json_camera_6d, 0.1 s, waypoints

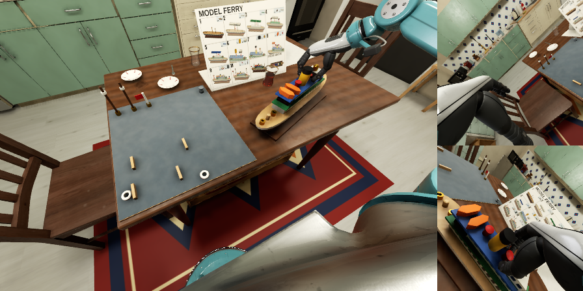R 311 -242 538, 1 53 85, -79 -52 33, 26, tips 15 25 124, 24 66 125, 6 66 125. L -464 11 41, 0 58 81, 43 73 -53, 96, tips 15 12 123, 21 -106 124, 4 -106 125. Base. Head -26 54. Camera 440, 0 -58 -81
{"right": {"position": [0.311, -0.242, 0.538], "rotation": [-0.619, 0.670, -0.410, -0.786, -0.524, 0.329], "gripper": 0.026, "thumb": [0.015, 0.025, 0.124], "index": [0.024, 0.066, 0.125], "middle": [0.006, 0.066, 0.125]}, "left": {"position": [-0.464, 0.011, 0.041], "rotation": [0.901, -0.353, 0.253, 0.434, 0.732, -0.525], "gripper": 0.096, "thumb": [0.015, 0.012, 0.123], "index": [0.021, -0.106, 0.124], "middle": [0.004, -0.106, 0.125]}, "base": [0.000, 0.000, 0.000], "head": [-0.448, 0.949]}

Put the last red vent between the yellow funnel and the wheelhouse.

{"right": {"position": [0.312, -0.242, 0.539], "rotation": [-0.619, 0.670, -0.410, -0.786, -0.524, 0.329], "gripper": 0.029, "thumb": [0.015, 0.021, 0.125], "index": [0.024, 0.067, 0.126], "middle": [0.006, 0.067, 0.125]}, "left": {"position": [-0.464, 0.011, 0.041], "rotation": [0.901, -0.352, 0.254, 0.434, 0.732, -0.525], "gripper": 0.096, "thumb": [0.015, 0.012, 0.123], "index": [0.021, -0.106, 0.124], "middle": [0.004, -0.106, 0.125]}, "base": [0.000, -0.001, 0.000], "head": [-0.446, 0.950]}
